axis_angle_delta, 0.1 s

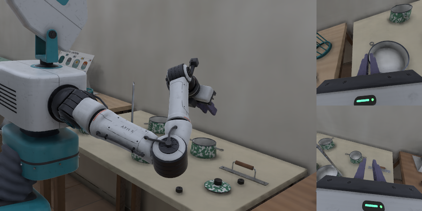R 529 -327 257, 81 15 -57, 18 -98 0, 25. L 476 403 48, 79 3 -61, -5 -99 -11, 7. Base. Camera -464 -1113 588, 66 70 -25, 74 -67 6

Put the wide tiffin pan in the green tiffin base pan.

left position: 0.0 0.0 1.4; rotation: -1.00 -0.02 0.05 0.2; gripper: 0.0
base: 0.0 0.0 0.0
